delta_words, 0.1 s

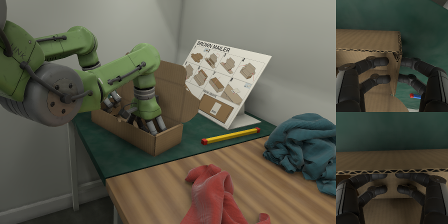R -33 372 671, 9 99 10, -76 0 65, 12, tips 18 -15 126, 18 13 126, -18 17 130, -18 -17 131. L -184 339 801, 25 94 23, -76 5 65, 14, tips 18 17 129, 18 -13 128, -18 -10 125, -18 16 129. Base. Camera 371, 4 38 93, 100 -9 0

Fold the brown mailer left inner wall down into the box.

R left 1 down 11 near 3 tipaway 0 open 7t500497504i500504504m500499500r500500500 L right 1 down 3 away 1 tipaway 1 tipleft 2 close 14t500490494i500511494m500512494r500482489 B500500500
